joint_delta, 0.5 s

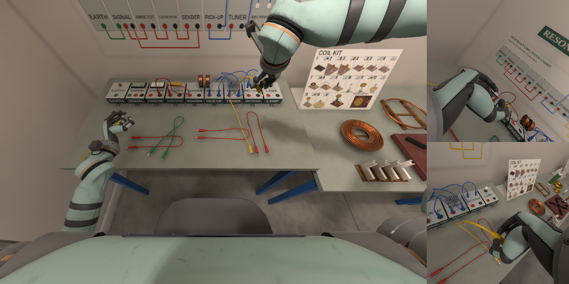R joints 114 60 -99 113 -120 91 -59, 484 -133 268, 12 42 -90, 41 -85 -33, 0, tips 14 30 89, 16 47 91, 6 38 52. L joints -15 24 4 130 15 -23 112, 434 291 199, 76 -65 0, -65 -76 0, 11, tips 15 -23 90, 14 -57 91, 5 -37 62. Torso joints 286. Base. Head 0 55. Camera 105 0 578, 50 0 -86, 0 -100 0

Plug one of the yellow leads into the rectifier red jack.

R502656619541564381464500t504519488i505481485m500500500 L501499500500500499500501t500500500i499499500m500500499 B500500500 E500499
